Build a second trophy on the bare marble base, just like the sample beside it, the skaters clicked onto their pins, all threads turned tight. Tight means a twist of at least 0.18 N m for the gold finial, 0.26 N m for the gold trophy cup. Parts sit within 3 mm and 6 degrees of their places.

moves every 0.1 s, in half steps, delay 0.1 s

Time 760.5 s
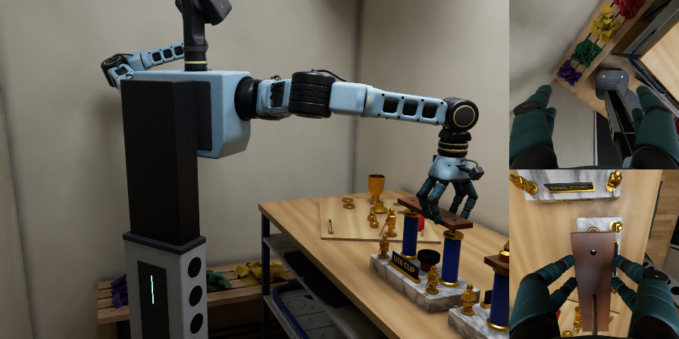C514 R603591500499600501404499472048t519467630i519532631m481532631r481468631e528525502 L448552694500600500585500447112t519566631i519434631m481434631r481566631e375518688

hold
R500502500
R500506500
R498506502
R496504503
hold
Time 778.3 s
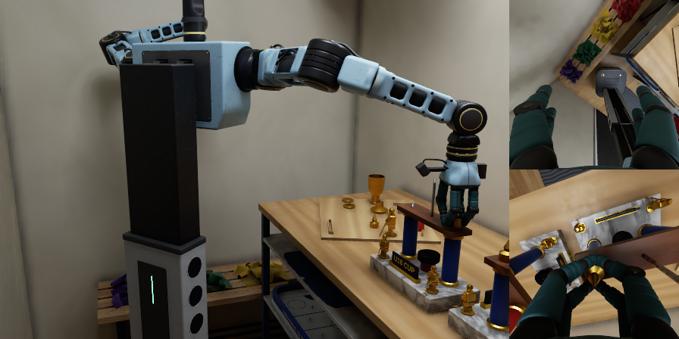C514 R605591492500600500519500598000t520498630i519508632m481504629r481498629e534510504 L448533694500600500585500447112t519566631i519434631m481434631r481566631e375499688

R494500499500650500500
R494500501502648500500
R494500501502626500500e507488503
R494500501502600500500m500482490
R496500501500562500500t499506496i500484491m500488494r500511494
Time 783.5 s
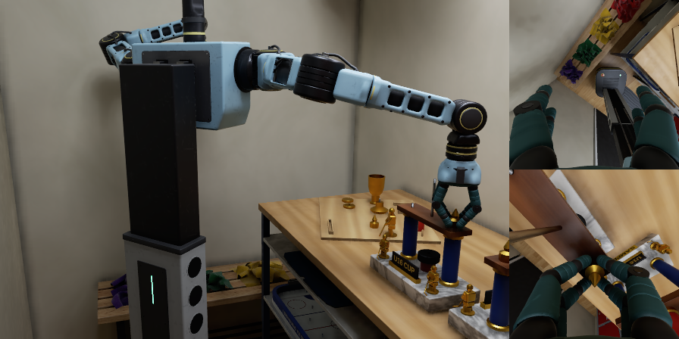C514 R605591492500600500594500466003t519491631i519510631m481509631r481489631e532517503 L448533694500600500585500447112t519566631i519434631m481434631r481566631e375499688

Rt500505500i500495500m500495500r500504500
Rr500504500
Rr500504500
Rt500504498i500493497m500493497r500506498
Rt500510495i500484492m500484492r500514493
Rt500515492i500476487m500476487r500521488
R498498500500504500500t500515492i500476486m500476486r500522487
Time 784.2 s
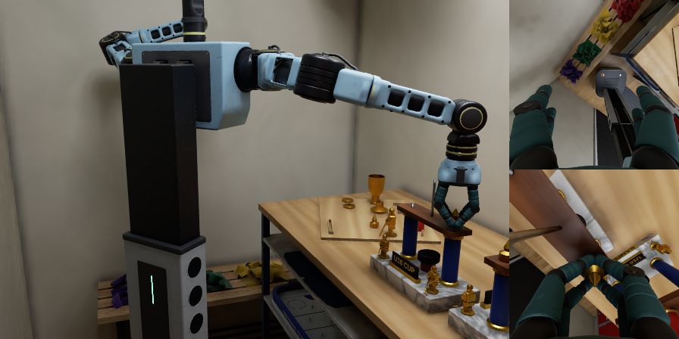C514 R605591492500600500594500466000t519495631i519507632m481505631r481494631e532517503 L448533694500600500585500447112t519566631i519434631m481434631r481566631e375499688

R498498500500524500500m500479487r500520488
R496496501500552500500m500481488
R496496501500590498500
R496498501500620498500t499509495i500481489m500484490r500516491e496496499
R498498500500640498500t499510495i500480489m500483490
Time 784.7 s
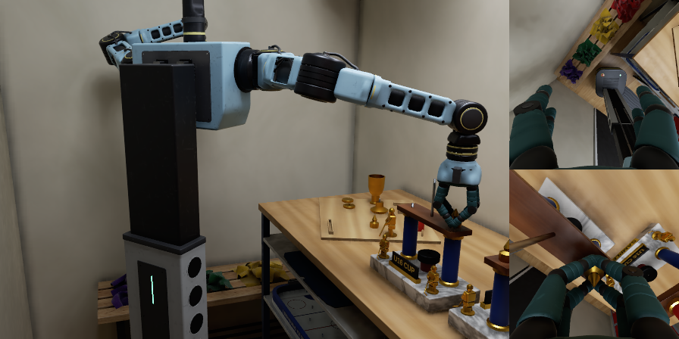C514 R605591492500600500578500437000t520498629i519505631m481502630r481496630e532516503 L448533694500600500585500447112t519566631i519434631m481434631r481566631e375499688

R498498500500650500500t499511494i500478487m500481488r500518489
R498498500502652500500e504498501
R498498500500652500500
R498498500500652500500e500498500
R498498500500652500500
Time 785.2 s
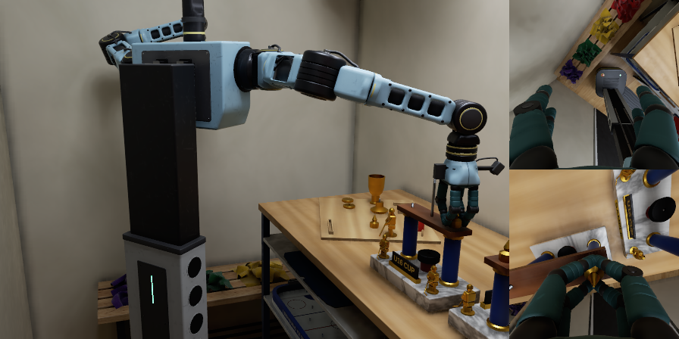C514 R605591492500600500494500400000t520499629i519505631m481502630r481496630e532515503 L448533694500600500585500447112t519566631i519434631m481434631r481566631e375499688

R498498500500652500500e500496500
R498498500500652500500
R498498500500652500500e500496500
R498498500500652500500
R498498500500652500500
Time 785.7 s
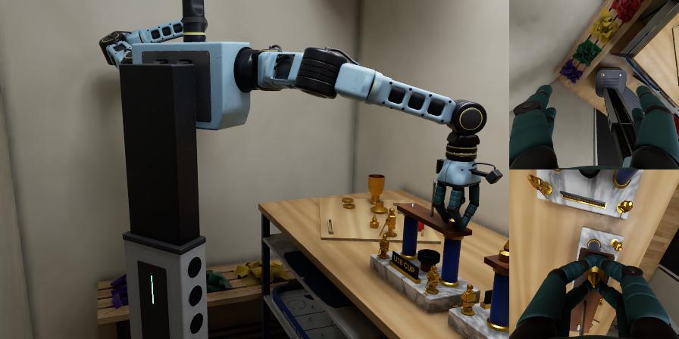C514 R605591492500600500405500469000t520499629i519505631m481502630r481496630e532514503 L448533694500600500585500447112t519566631i519434631m481434631r481566631e375499688

R498498500500652500500e502490502
R498498500500652500500
R498498500500652500500e502492502
R498498500500652500500
R498498498500652500500e502494502
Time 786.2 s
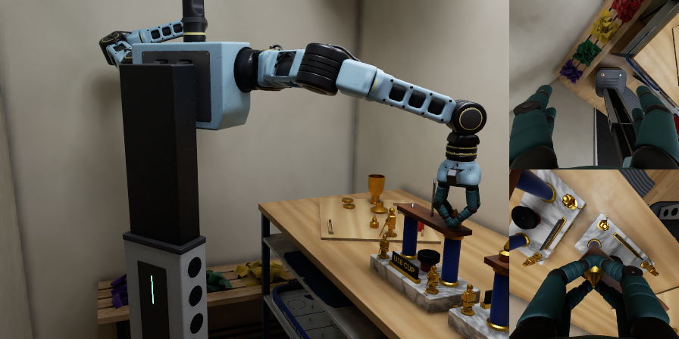C514 R605591493500600500428500570000t520499629i519505631m481502630r481496630e533512503 L448533694500600500585500447112t519566631i519434631m481434631r481566631e375499688

R496498499500652500500
R496498499500652500500
R496498501500652500500e507488503
R496498501500652500500
R496498501502652500500e507490503
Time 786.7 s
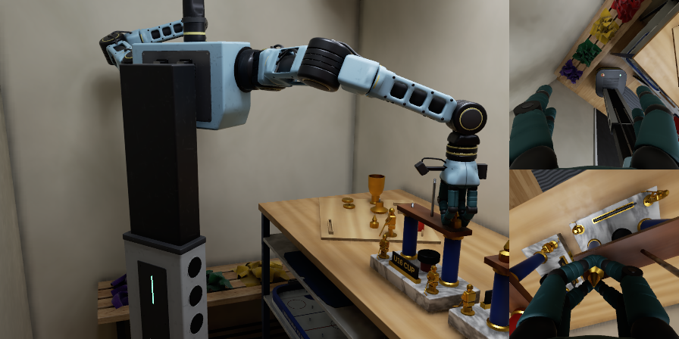C514 R605591492500600499528501596000t520498629i519505631m481502630r481496630e534509504 L448533694500600500585500447112t519566631i519434631m481434631r481566631e375499688

R496498501502648500500
R496498501500628500500e502494502
R496498501500600500500i500479487
R496498501500562500500t499505497i500486492m500488493r500512494
Rt499494500i500499497m500502498r500499499
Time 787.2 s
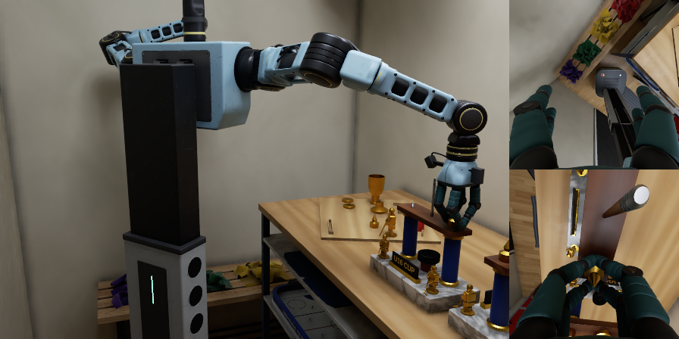C514 R605591492500600500594500535000t520499629i519505631m481502630r481496629e535507504 L448533694500600500585500447112t519566631i519434631m481434631r481566631e375499688

Rt499487502i500509500m500512501r500489501
Rt499486503i500512501m500514502r500488502
Rt499487502i500513501m500515502r500487502
Rt500495501m500510501r500493501
Rt500499500i500502500m500503500r500498500
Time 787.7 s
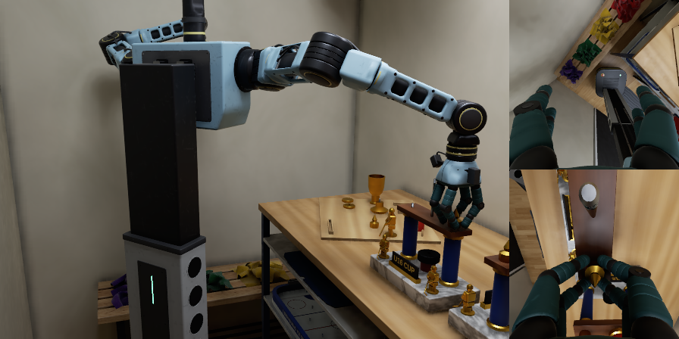C514 R605591492500600500596500528015t519484631i519515631m481515631r481485631e535507504 L448533694500600500585500447112t519566631i519434631m481434631r481566631e375499688

R500498500500496500500m500499500
R500498500500476500500i500498500r500501500
R498498500500450500500
R498498500500412498500
R496498501500380498500e493512495
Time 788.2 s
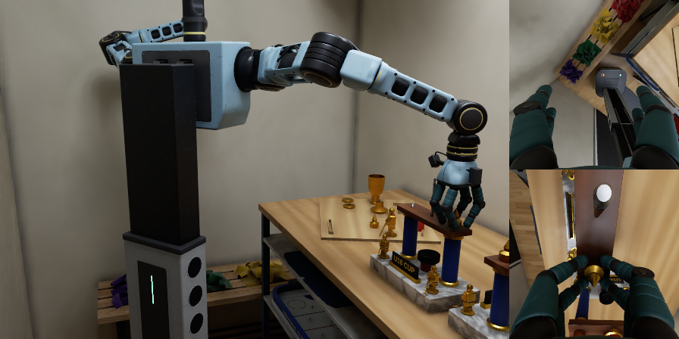C514 R605591493500600500590500543016t519484631i519516631m481516631r481484631e535508504 L448533694500600500585500447112t519566631i519434631m481434631r481566631e375499688

R498498498500360500500
R498498498500350500500
R498498498500348500500e497516496
R498500500500348500500
R496500501500348500500
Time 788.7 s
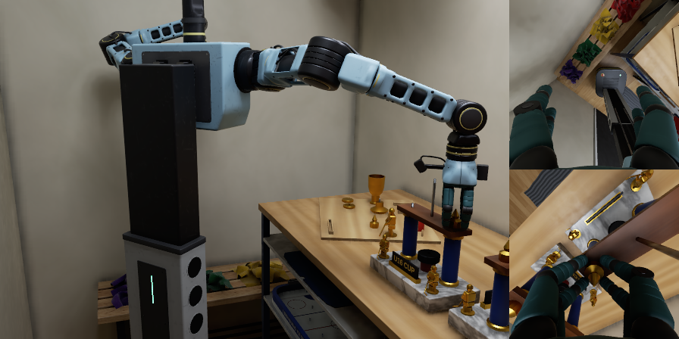C514 R605591492500600500512500599015t519484631i519516631m481516631r481484631e534510504 L448533694500600500585500447112t519566631i519434631m481434631r481566631e375499688

R496500501498348498500e491512496
R496498501500348498500
R498498500500348498500
R498498498500348500500e500514498
R498498498498348500500
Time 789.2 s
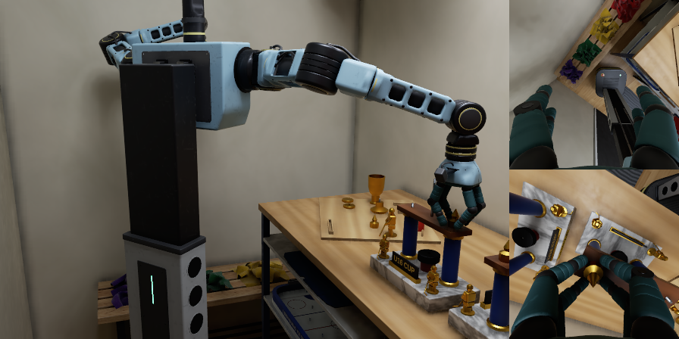C514 R605591493500600500418500557015t519484631i519516631m481516631r481484631e533512503 L448533694500600500585500447112t519566631i519434631m481434631r481566631e375499688

R498498500498348500500
R498498500500348500500e498508498
R498498500500348500500
R498498500500348500500e495510497
R498500500500348498500
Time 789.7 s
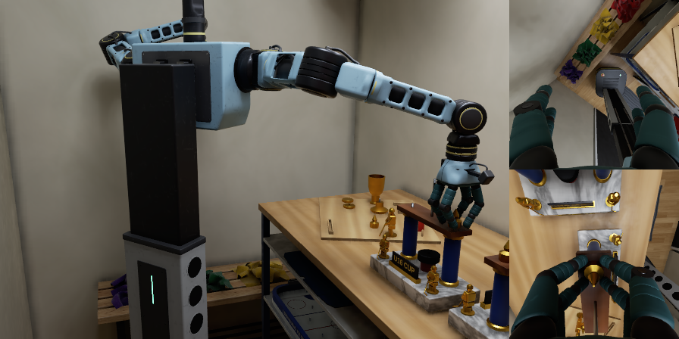C514 R605591492500600500412500453015t519484631i519516631m481516631r481484631e532514503 L448533694500600500585500447112t519566631i519434631m481434631r481566631e375499688

R498500500500348500500
R498498498500350500500e496510501
R498498498500350500500
R498498500500348500500
R498498500500348500500e500506500
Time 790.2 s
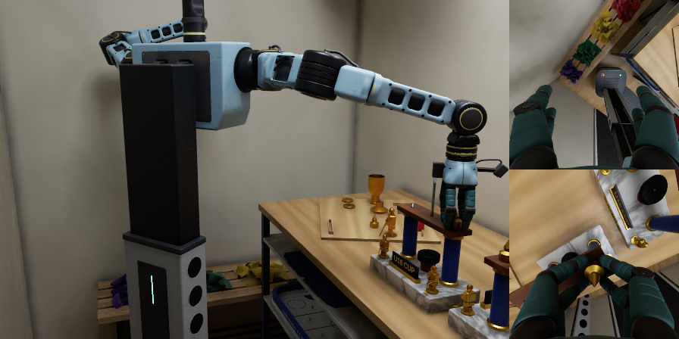C514 R605591492500600500500500400015t519484631i519516631m481516631r481484631e532516503 L448533694500600500585500447112t519566631i519434631m481434631r481566631e375499688

R498498500500348500500
R498498500500352500500
R498498498500372500500e500504500
R498500500500400500500
R498500500500438500500
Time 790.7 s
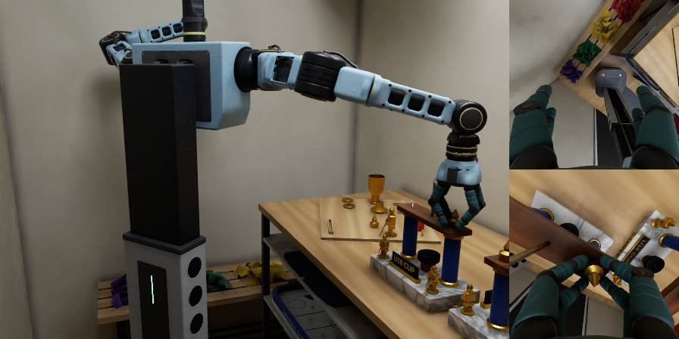C514 R605591492500600500585500448015t519484631i519516631m481516631r481484631e532516503 L448533694500600500585500447112t519566631i519434631m481434631r481566631e375499688

hold
hold
hold
hold
R496496499
R496496499502500500500t500505500i500495500m500495500r500505500
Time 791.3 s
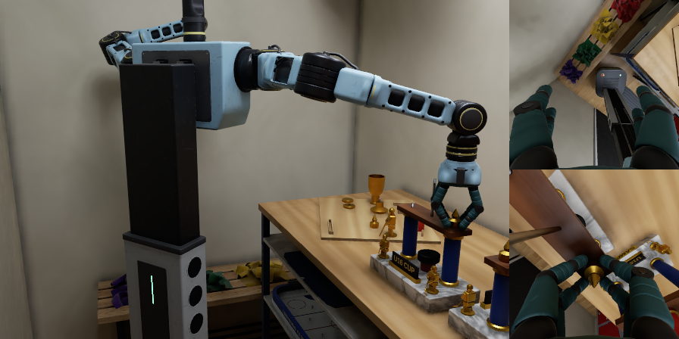C514 R605591493500600500594500466015t519484631i519516631m481516631r481484631e532516503 L448533694500600500585500447112t519566631i519434631m481434631r481566631e375499688

hold
Rt500505500m500495500
Rt500505500i500495500m500495500r500505500
Rt500505500i500495500m500495500r500505500
Rt500505500i500495500m500495500r500505500
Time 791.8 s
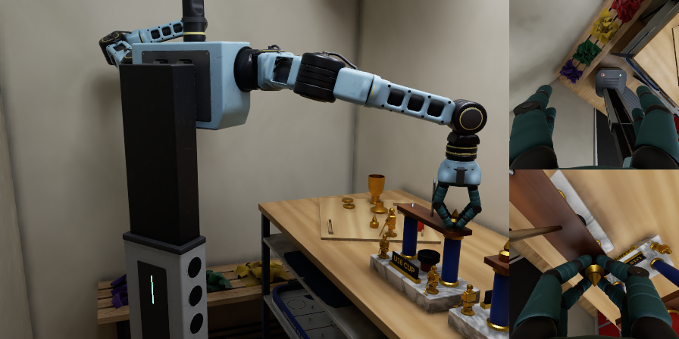C514 R605591492500600501594500466002t519491631i519510631m481510631r481491631e532516503 L448533694500600500585500447112t519566631i519434631m481434631r481566631e375499688

Rt500505500i500501500m500494500r500505500
Rt500503498i500495497m500495497r500505497
Rt500508495i500486493m500487493r500512493
Rt500509495i500483492m500485492r500515492
R498498500500504500500r500514493
R498498500500524500500m500486493r500514493
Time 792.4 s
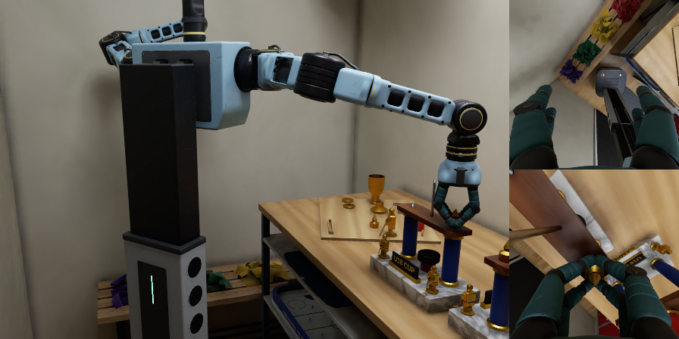C514 R605591492500600501594500466000t519496630i519507630m481506630r481494630e532516503 L448533694500600500585500447112t519566631i519434631m481434631r481566631e375499688

R496498501500552500500t499508496e500500500
R496498501500590500500i500485493r500515493
R496496501500620500500t499507497i500486493m500487493r500514493e496502499
R496496501500640500500t499508496i500485492m500486492r500514492
R496496501500650500500t499509495i500484491m500484491r500516491
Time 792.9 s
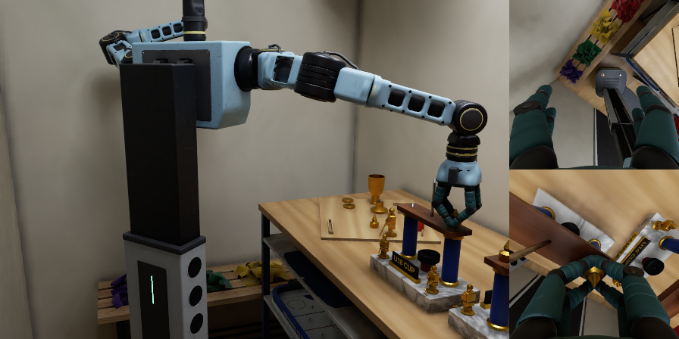C514 R605591492500600501564501423000t519498629i519503629m481503629r481497629e532516503 L448533694500600500585500447112t519566631i519434631m481434631r481566631e375499688

R496496499500652500500t499510495i500482490m500482490r500517490e500494500
R496496501500652500500
R496498499500652500500e500496500
R496498501500652500500t499511494i500482489m500482489
R496498501500652500500e500494500
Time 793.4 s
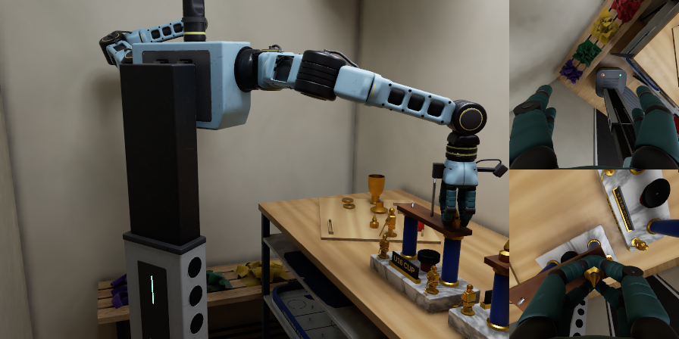C514 R605591492500600501462501407000t519498629i519503629m481503630r481497629e532515503 L448533694500600500585500447112t519566631i519434631m481434631r481566631e375499688

R496498501500652500500
R496498501500652500500e500496500
R496498501500652500500
R496498501500652500500
R496498499500652500500e504492501
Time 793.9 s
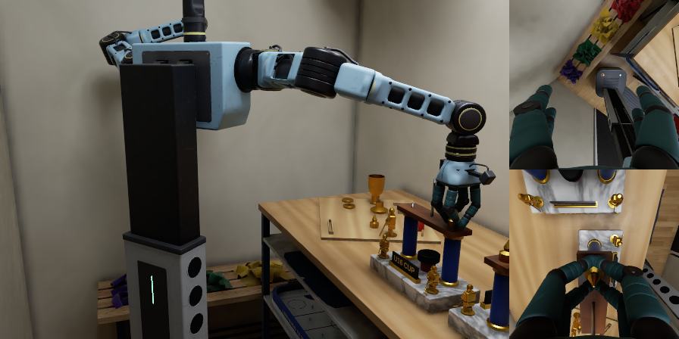C514 R605591492501600500402501479000t519497629i519503629m481503629r481497629e532514503 L448533694500600500585500447112t519566631i519434631m481434631r481566631e375499688

R498498498500652500500
R498498498500652500500e507494503
R496498499500652500500
R496498499500652500500e502496502
R496498499502652500500
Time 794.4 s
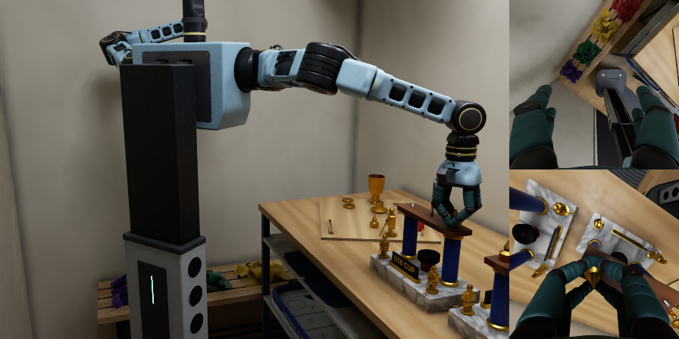C514 R605591492500600499445501583000t519497629i519503629m481503629r481497629e533511503 L448533694500600500585500447112t519566631i519434631m481434631r481566631e375499688

R496498499502654500500
R496498499502654500500e507488503
R496498499500652500500
R496498499500652500500e507490503
R496498501500648500500
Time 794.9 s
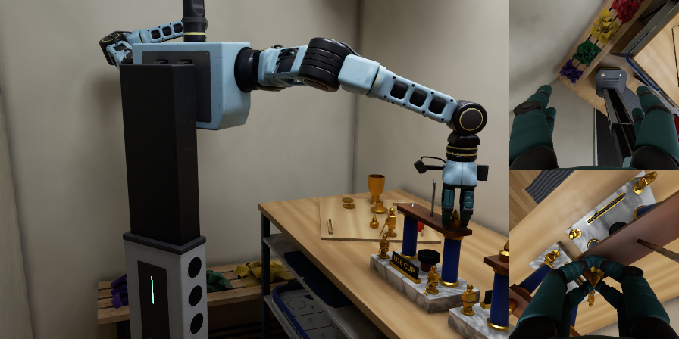C514 R605591492500600500549500587000t519497629i519503629m481503630r481497629e534509504 L448533694500600500585500447112t519566631i519434631m481434631r481566631e375499688

R496498501500628500500
R496498501500600500500i500482490e502494502
R496498501502562500500t499506497i500489494m500489494r500511494
Rt499495500i500502499m500502499r500498499
Rt499488502i500511502m500511502r500488502
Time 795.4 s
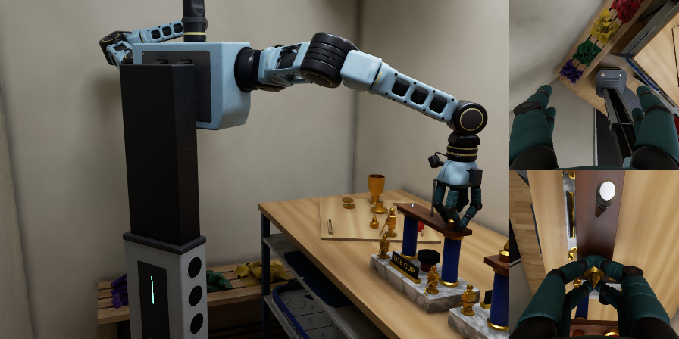C514 R605591492499600500596500529000t519497629i519503629m481503630r481497629e535508504 L448533694500600500585500447112t519566631i519434631m481434631r481566631e375499688

Rt499486502i500513502m500513502r500486502
Rt499488502i500514502m500513502r500486502
Rt500495501m500509501
Rt500499500i500503500m500503500r500498500
R498498498500496500500t500501500i500499500m500499500
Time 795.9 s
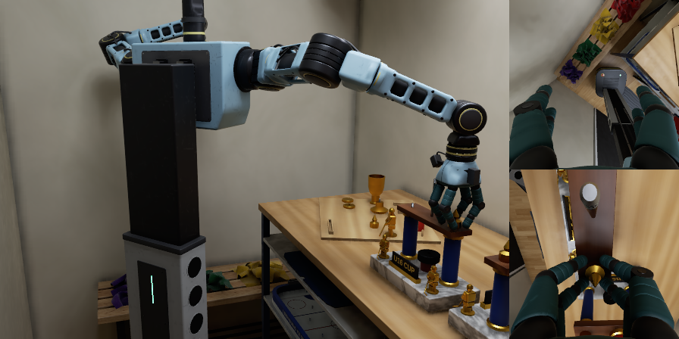C514 R605591493500600501596500527018t518483631i519517631m481517631r481483631e535508504 L448533694500600500585500447112t519566631i519434631m481434631r481566631e375499688

R498498498498476500500
R498498498498448498500t500501500
R498498500500410498500
R498498500500380500500e493512497
R498498500500360500500
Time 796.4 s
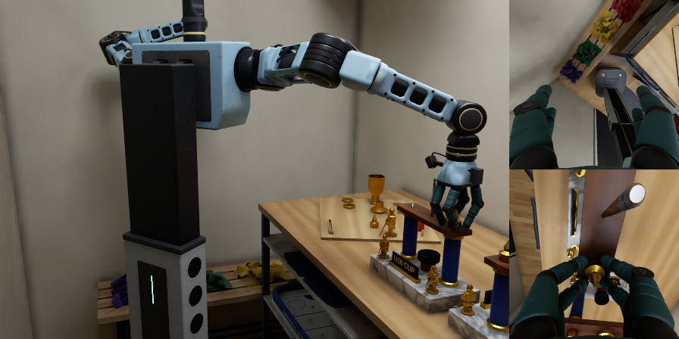C514 R605591492500600500582500557015t518484631i519516631m481516631r481484631e535508504 L448533694500600500585500447112t519566631i519434631m481434631r481566631e375499688

R498498500500352500500
R498498500500348500500e495514497
R498500500500348500500
R498500500500348500500
R496500499500348500500e493512497
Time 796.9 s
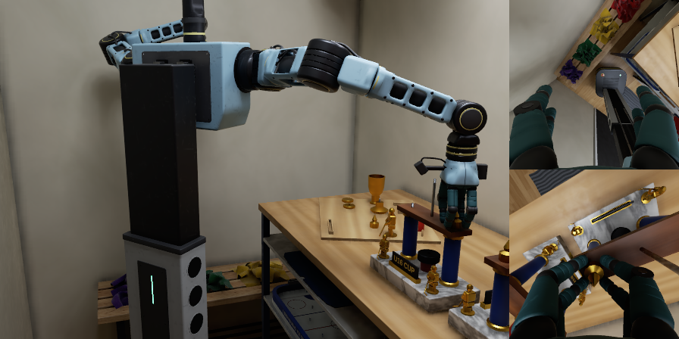C514 R605591492500600500490500600015t518484631i519516631m481515631r481484631e534511504 L448533694500600500585500447112t519566631i519434631m481434631r481566631e375499688

R496498499500348498500
R496498501500348498500
R498498500500348498500e495512497
R498498500498348500500
R498498500498348500500
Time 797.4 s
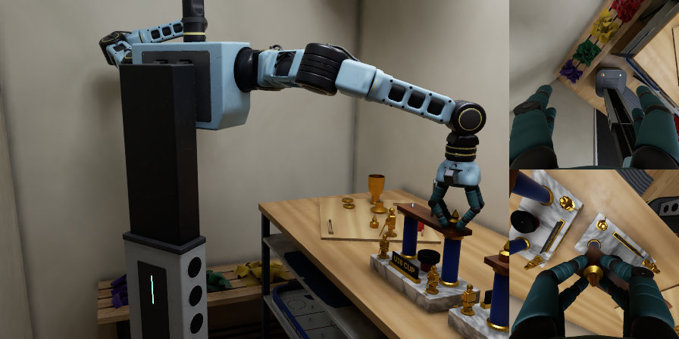C514 R605591492500600500412500548015t518484631i519516631m481515631r481484631e533512503 L448533694500600500585500447112t519566631i519434631m481434631r481566631e375499688

R498500500500348500500e497510496
R498500500500348500500
R498500498500348500500
R498498498500348500500e496512501
R498498498500348500500
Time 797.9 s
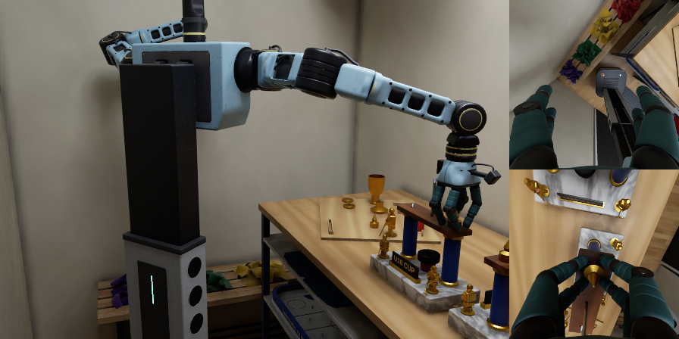C514 R605591492500600500417500444015t518484631i519516631m481515631r481484631e532514503 L448533694500600500585500447112t519566631i519434631m481434631r481566631e375499688

R498498500500348500500
R498498500500348500500
R498498500500348500500e496506501
R498500500500348500500
R498500498500350500500
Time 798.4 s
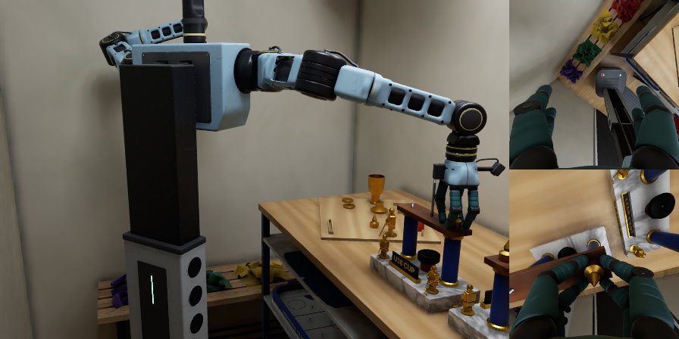C514 R605591492500600500522500402015t518484631i519516631m481515631r481484631e532516503 L448533694500600500585500447112t519566631i519434631m481434631r481566631e375499688

R498500498500354500500e500506500
R498498500500372500500
R498498500500400500500
R496498501500438500500
hold
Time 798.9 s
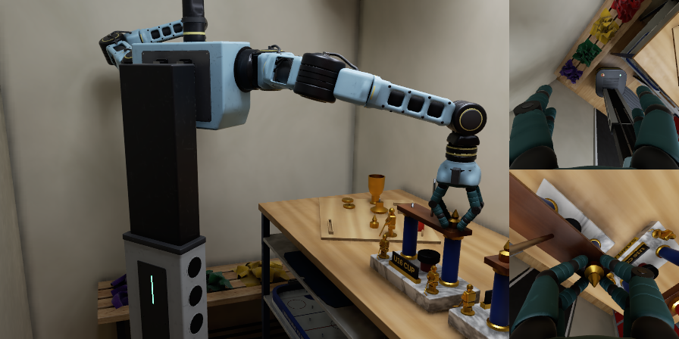C514 R605591492500600500591500458015t518484631i519516631m481515631r481484631e532516503 L448533694500600500585500447112t519566631i519434631m481434631r481566631e375499688

hold
hold
hold
R500498500502500500500
Rt500505500i500495500m500495500r500504500
hold
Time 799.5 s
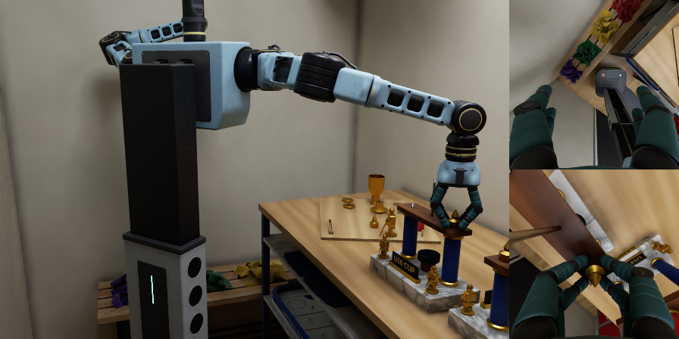C514 R605591492500600500594500465015t518484631i519516631m481515631r481484631e532516503 L448533694500600500585500447112t519566631i519434631m481434631r481566631e375499688

Rt500505500i500495500m500494500r500504500
Rt500505500i500495500m500494500r500504500
Rt500505500i500495500m500494500r500504500
Rt500506500i500495500m500494500r500504500
Ri500495500r500504501
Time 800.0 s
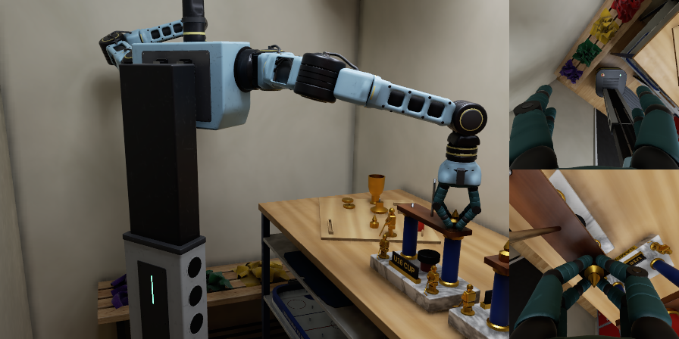C514 R605591492500600501594500465000t518492631i519508631m481508632r481490631e532517503 L448533694500600500585500447112t519566631i519434631m481434631r481566631e375499688

Rr500504500
Rr500505500
Rt500507497i500491496m500490496r500508497
Rt500511495i500485492m500484492r500513493
Rt500513494i500481490m500481490r500516491
R498498500500504500500t500512494i500481490m500481490r500516491
R498498500500524500500t500512494i500481490m500481490r500517491
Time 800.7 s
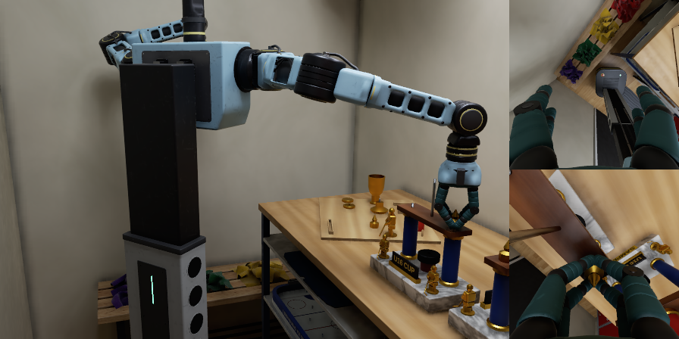C514 R605591492500600501594500465000t519498630i519504631m481501630r481495630e532517503 L448533694500600500585500447112t519566631i519434631m481434631r481566631e375499688

R496496501500550500500t499508496i500485492m500487493r500513494e500502500
R496496501500588500500r500513493
R496498501500620500500t499511494i500481489m500483490r500516491e496504499
R496498501500642500500t499507496i500487493m500489493r500511494
R496498501500650500500t499513493i500478487m500480488r500519489
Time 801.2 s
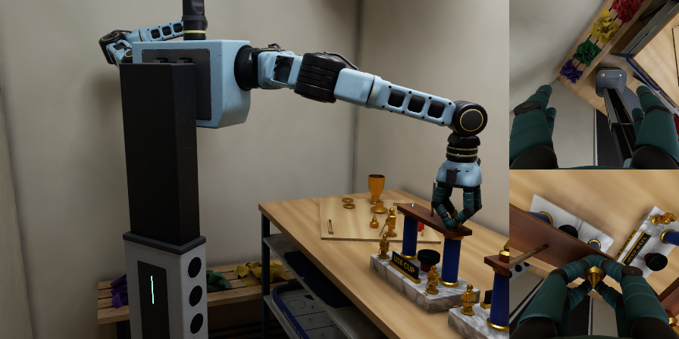C514 R605591492500600501556500417000t519498630i519504631m481501630r481496630e532517503 L448533694500600500585500447112t519566631i519434631m481434631r481566631e375499688

R498496500500652500500t499508496i500484492m500487492r500513493e498494500
R498496500500652500500t499513493i500478487m500480488r500519489
R498498500500652500500
R498498500500652500500e500492500
R498498500500652500500
